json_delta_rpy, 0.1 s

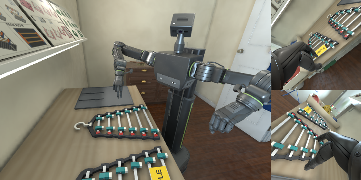R 424 -142 153, 1 0 -100, 65 76 1, 81, tips 12 -10 103, 20 89 104, 5 90 106, -8 34 56, -18 33 50. L 381 414 224, 0 0 -100, -86 50 0, 14, tips 12 -21 105, 13 -58 105, 6 -36 62, -8 -34 55, -18 -33 50. Base. Camera 823 479 523, -59 -69 -42, -77 63 4

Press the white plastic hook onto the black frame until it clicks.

{"right": {"position": {"x": -1.2, "y": -0.2, "z": 0.0}}}
